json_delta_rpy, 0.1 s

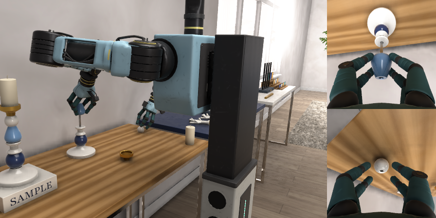R 537 -366 47, 23 41 -88, -87 49 0, 44, tips 19 -30 131, 19 30 131, -19 29 131, -19 -29 131. L 558 45 203, 46 -8 -88, 17 99 0, 31, tips 19 23 131, 19 -24 131, -19 -20 131, -19 19 131. Base. Camera -385 826 485, 54 -81 -23, -83 -56 3

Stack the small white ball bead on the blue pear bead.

{"right": {"position": {"x": 0.5, "y": 1.2, "z": -5.6}, "grip": 0.40}, "left": {"position": {"x": 0.2, "y": 0.0, "z": -12.7}, "grip": 0.14}}
